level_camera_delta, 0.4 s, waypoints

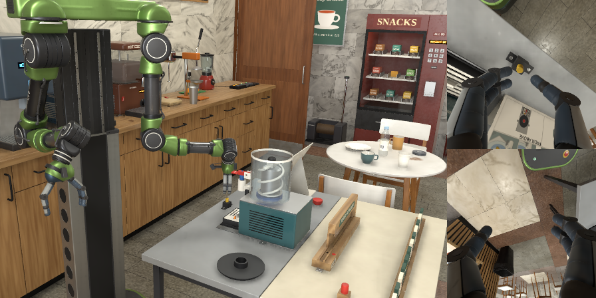R -499 592 1277, 13 98 -13, 73 -1 68, 100, tips 0 -59 145, 12 58 147, -12 58 146. L 39 773 1910, 0 100 0, 0 0 100, 30, tips 0 24 146, 12 -23 147, -12 -23 147. Base. Camera 1623, 1 29 96, 100 -3 0

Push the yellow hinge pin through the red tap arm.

R500500499500500500501t500499500i500500500m500501500 L500505501500500500499t500498500i500502500m500502500 B500500500
